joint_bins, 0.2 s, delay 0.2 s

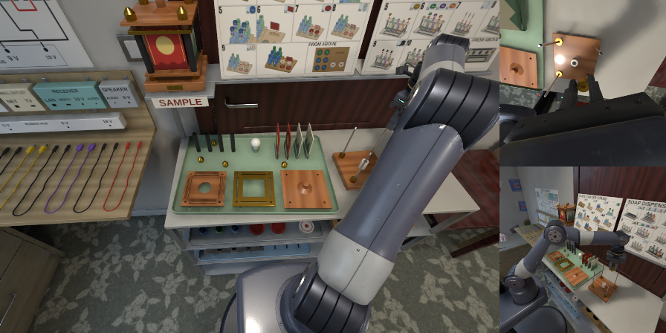R joints 37 47 45 1 88 -63, 526 -346 233, 1 1 -100, 44 -90 0, 22. Torso joints 492. Base. Camera 17 148 691, 62 -3 -78, -6 -100 0

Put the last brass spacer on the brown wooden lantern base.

127 141 109 128 135 125 45 128 128 128 128
